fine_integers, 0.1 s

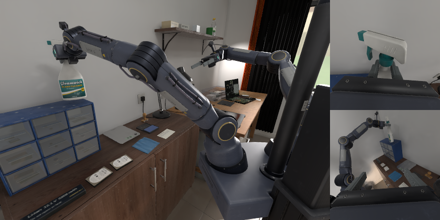R 509 137 1257, -35 87 -35, 93 29 -21, 110. L 383 827 1291, 73 57 -38, 61 -79 1, 31. Camera -418 464 1333, 93 -12 -36, -13 -99 1
50896,13711,125694,-12894,-15015,-6418,10995,38293,82715,129128,-22179,-7697,-14991,3068

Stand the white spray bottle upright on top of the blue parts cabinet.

50889,13668,125708,-12883,-15016,-6413,10995,38113,85312,128164,-21572,-8393,-14604,21
